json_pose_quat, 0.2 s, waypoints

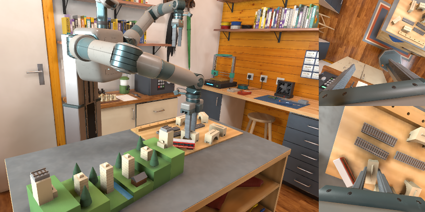R 648 -181 37, 0 0 -100, 31 95 0, 35. L 388 400 435, 0 0 -100, 0 -100 0, 128. Base. Camera 835 -1153 470, -32 90 -29, 94 35 4
{"right": {"position": [0.648, -0.181, 0.037], "rotation": [0.002, 0.156, 0.988, 0.000], "gripper": 0.035}, "left": {"position": [0.388, 0.400, 0.435], "rotation": [0.001, 1.000, 0.000, 0.000], "gripper": 0.128}, "base": [0.000, 0.000, 0.000]}

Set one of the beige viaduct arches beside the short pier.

{"right": {"position": [0.648, -0.181, 0.038], "rotation": [0.002, 0.156, 0.988, 0.002], "gripper": 0.025}, "left": {"position": [0.388, 0.401, 0.435], "rotation": [0.000, 1.000, 0.000, 0.000]}}
